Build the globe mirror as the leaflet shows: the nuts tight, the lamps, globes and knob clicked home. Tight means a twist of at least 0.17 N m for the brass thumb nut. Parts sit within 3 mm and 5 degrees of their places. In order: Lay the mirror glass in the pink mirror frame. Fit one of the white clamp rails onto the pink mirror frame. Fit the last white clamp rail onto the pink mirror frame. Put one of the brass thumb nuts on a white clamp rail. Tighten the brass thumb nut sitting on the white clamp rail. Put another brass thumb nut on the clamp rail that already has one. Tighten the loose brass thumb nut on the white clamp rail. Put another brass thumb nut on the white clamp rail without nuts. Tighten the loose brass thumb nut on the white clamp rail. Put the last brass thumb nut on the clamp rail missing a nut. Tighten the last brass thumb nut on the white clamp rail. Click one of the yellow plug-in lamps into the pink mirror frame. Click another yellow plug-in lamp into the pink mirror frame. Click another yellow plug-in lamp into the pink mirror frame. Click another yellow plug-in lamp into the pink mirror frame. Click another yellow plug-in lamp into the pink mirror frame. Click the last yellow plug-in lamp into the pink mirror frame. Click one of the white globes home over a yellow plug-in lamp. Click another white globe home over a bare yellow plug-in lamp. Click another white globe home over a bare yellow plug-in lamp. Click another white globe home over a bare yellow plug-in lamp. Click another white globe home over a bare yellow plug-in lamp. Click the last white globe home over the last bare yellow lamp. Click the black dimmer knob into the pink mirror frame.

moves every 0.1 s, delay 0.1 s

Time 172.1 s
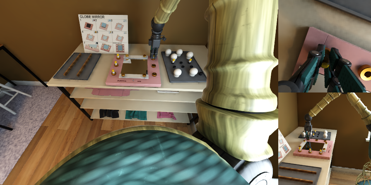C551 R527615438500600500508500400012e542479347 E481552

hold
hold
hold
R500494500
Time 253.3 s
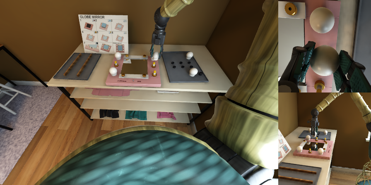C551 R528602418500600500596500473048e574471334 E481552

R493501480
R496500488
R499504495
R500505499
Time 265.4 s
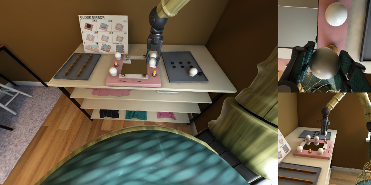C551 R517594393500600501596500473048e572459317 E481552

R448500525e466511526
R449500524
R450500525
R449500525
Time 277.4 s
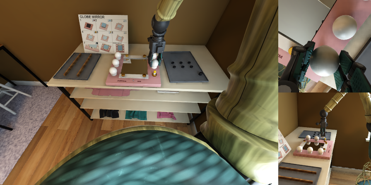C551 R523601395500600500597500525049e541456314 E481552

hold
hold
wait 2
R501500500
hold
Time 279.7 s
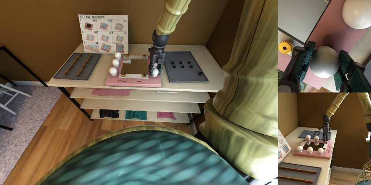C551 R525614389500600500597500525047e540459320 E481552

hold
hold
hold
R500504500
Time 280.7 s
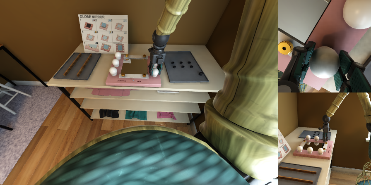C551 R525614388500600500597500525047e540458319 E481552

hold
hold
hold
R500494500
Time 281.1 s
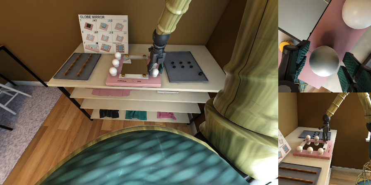C551 R525613388500600500597500525066e540458319 E481552

R500481499
R504467499
R511459500500501500500
R525465502500503500466
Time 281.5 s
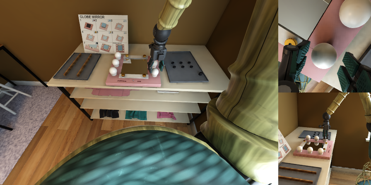C551 R527603388500600501597500525066e544453309 E481552

R542482503500504500500
R553496504499504500500
R555501504499505500500
R555501504500505499500
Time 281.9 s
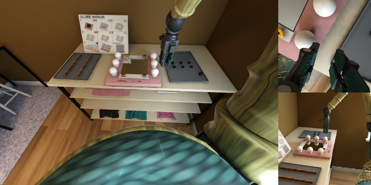C551 R542596389499600500598501520032e553452306 E481552

R554500504500505499500
R555501504500505499500
R556501504500505499500
R555500504500505499500
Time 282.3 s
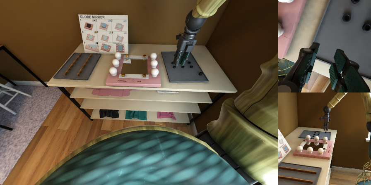C551 R569596391499600500599501511032e568454306 E481552

R555500504500505499500
R555501504500505499500
R555501505500505499500
R553505504500505499500
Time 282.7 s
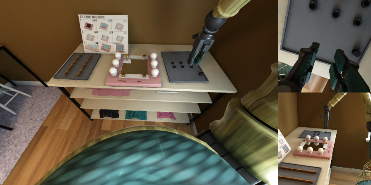C551 R590596393499600500600501505032e577456307 E481552

R550513504500504499500e514511515
R540520503e509512520
R525524502500501499500
R513519501
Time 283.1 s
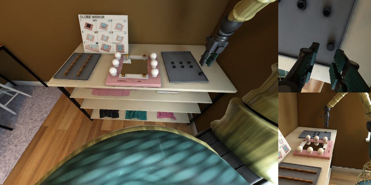C551 R611601395499600500600501499032e585460312 E481552

R504510500
hold
hold
hold
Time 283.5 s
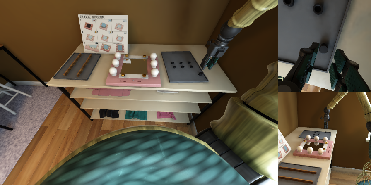C551 R614606395500600500600500499032e588463315 E481552

hold
R499508500
R499516500
R499523500
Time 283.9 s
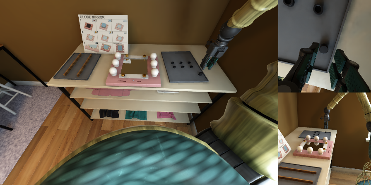C551 R614609395500600500600500499032e588464318 E481552

R499524500
R499522500
R499518500
R499512500
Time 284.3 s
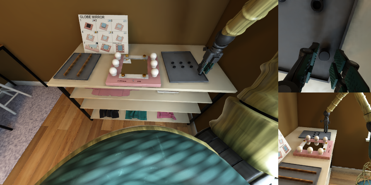C551 R614618395500600500600500499032e589468322 E481552

R499506500
hold
hold
R500499500500500500468
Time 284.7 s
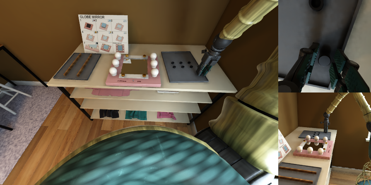C551 R613621395500600500600500499032e590469324 E481552

hold
hold
hold
R499497499
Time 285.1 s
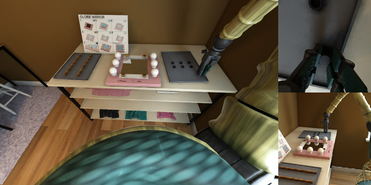C551 R614621395500600500600500499020e590469324 E481552

R500487499
R500473500
R499458499
R496451499
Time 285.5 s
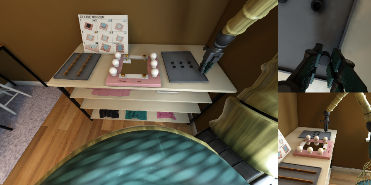C551 R614613395500600500600500499020e589467321 E481552

R482457497
R466469495
R453484494
R447495493
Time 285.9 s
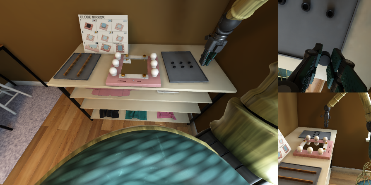C551 R601597393500600500600500499020e577457309 E481552

R446500492
R445500492
R444500492
R444500492
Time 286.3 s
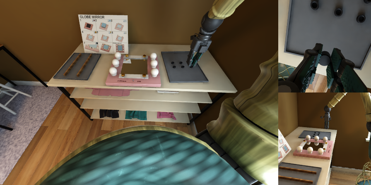C551 R577597390501600500600499499020e562453307 E481552

R444500493
R444500493
R445499492
R445500492
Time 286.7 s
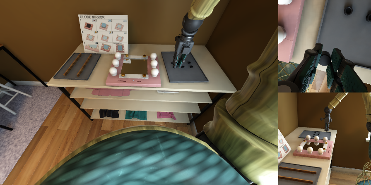C551 R556597387501600500600499499020e551452305 E481552

R444499493
R444500493
R444500492
R445499492
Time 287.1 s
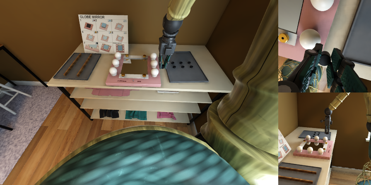C551 R530597383501600500600499499020e532451301 E481552

R445499492
R444500492
R444500493
R446503493
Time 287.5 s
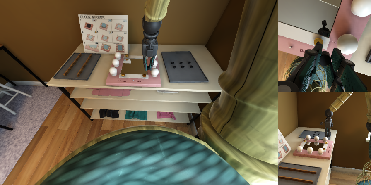C551 R506597380501600500600499499020e518452297 E481552

R453516494
R462529495
R475533498
R486528499
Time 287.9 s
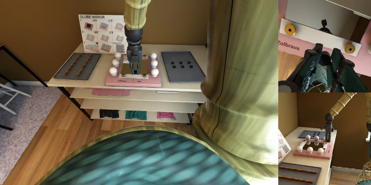C551 R490607378501600500600499499020e507457302 E481552

R494516499
hold
hold
R500500500
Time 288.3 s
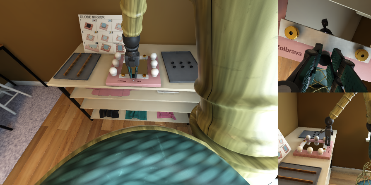C551 R488611378500600500600500499020e506459305 E481552

hold
hold
R500502493
R500504486
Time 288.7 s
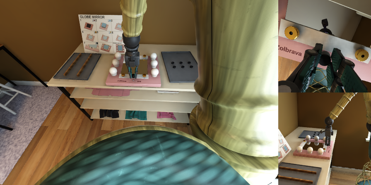C551 R488611377500600500600500499020e506459305 E481552

R499503487
R499501493
R500503498
R500505499
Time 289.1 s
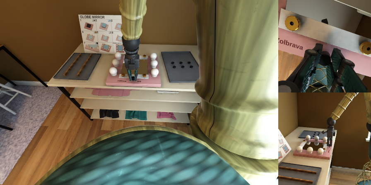C551 R488613373500600500600500499020e506458304 E481552

R500507500
R500508500
R500509500
R500510500
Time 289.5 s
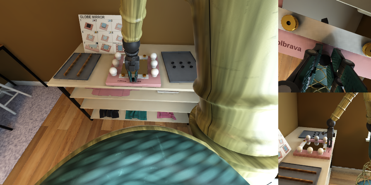C551 R488616373500600500600500499020e505459305 E481552

R500510500
R500512500
R500513500
R500513500500500500500
hold
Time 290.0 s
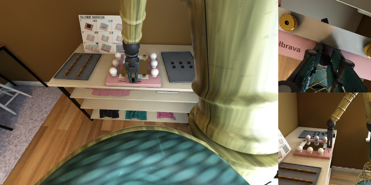C551 R488617373500600500600500499020e505460308 E481552

hold
R500508500
R500504500500500500510
R500502500500500500509
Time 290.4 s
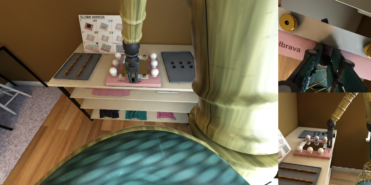C551 R488617373500600500600500499020e505460307 E481552

R500499500
hold
hold
R500499500500500500471
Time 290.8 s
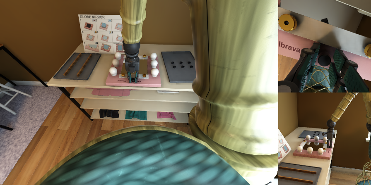C551 R488617373500600500600500499029e505460307 E481552

hold
hold
hold
hold
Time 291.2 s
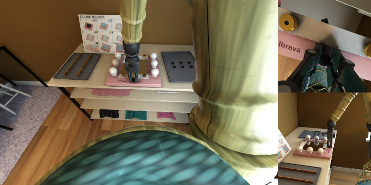C551 R488617373500600500600500499020e505460306 E481552

hold
R500499500
R500498501
hold
hold
R500497501500500500516
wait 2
R500500499
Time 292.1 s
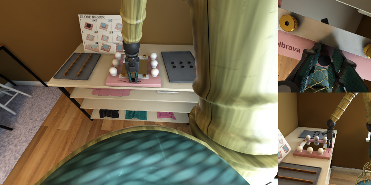C551 R488616373500600500600500499034e505460306 E481552

R500495499
R501483500
R506471500
R513463499
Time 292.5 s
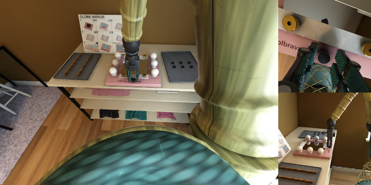C551 R488613373500600500600500499036e506458303 E481552

R523464498500500500540
R535472498500500500540
R544480499499500500538
R547484499
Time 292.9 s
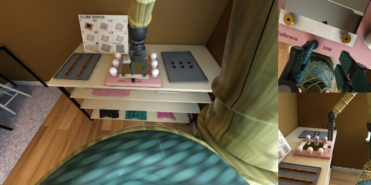C551 R498599373500600501600500499065e516452293 E481552

R548485498e525492488
R548485497e523493487
R547485498
R546486499e503496486
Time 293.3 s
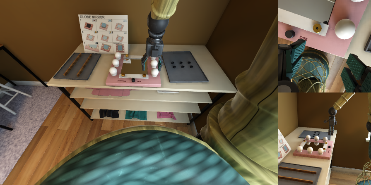C551 R521591372499600500600501499080e532447287 E481552

R541487499e480499486
R530489498e476501490
R519493499e483501495
R510498500
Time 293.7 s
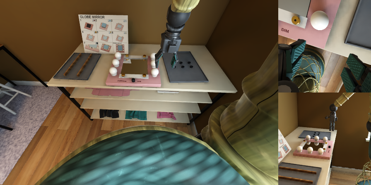C551 R536586371499600500600501499080e528447283 E481552

hold
hold
hold
hold
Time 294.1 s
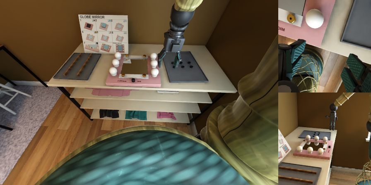C551 R538585371500600500600500499080e526447283 E481552

hold
hold
hold
hold
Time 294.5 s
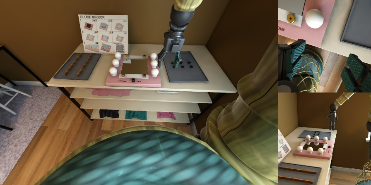C551 R538585371500600500600500499080e525447283 E481552

hold
hold
hold
hold
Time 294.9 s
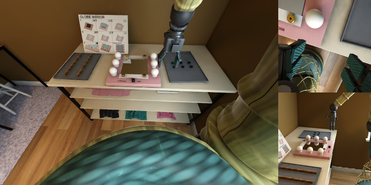C551 R538585371500600500600500499080e525447283 E481552

done
